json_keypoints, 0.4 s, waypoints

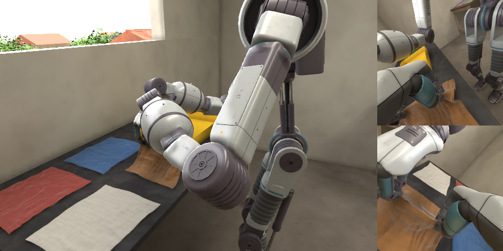R 518 88 103, 0 0 -100, 23 97 0, 0, tips 21 37 153, 26 57 153, 6 55 152. L 363 125 104, 1 0 -100, 23 97 1, 0, tips 20 -48 152, 28 -64 155, 7 -56 152. Base. Camera 22 1040 565, 28 -90 -35, -96 -29 -3
{"right": {"points": [517.8, 87.6, 223.1, 515.8, 78.2, 103.1, 520.4, 97.7, 103.1], "thumb": [20.6, 37.3, 152.5], "index": [26.4, 56.8, 152.7], "middle": [6.2, 55.4, 152.3]}, "left": {"points": [362.3, 124.7, 223.7, 365.2, 135.0, 103.7, 360.7, 115.5, 103.6], "thumb": [19.9, -47.6, 152.0], "index": [27.9, -64.0, 154.6], "middle": [6.5, -56.1, 152.3]}, "base": [0.0, 0.0, 0.000]}

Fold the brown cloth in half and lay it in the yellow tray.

{"right": {"points": [518.0, 87.6, 278.1, 515.7, 78.2, 158.0, 520.3, 97.6, 158.1], "thumb": [23.6, 59.5, 145.8], "index": [28.3, 44.5, 147.2], "middle": [6.6, 52.3, 150.6]}, "left": {"points": [362.6, 124.8, 278.8, 365.4, 135.2, 158.9, 360.8, 115.5, 158.7], "thumb": [24.2, -67.2, 144.5], "index": [28.7, -48.2, 147.8], "middle": [6.1, -52.9, 150.8]}, "base": [0.0, -0.1, 0.000]}
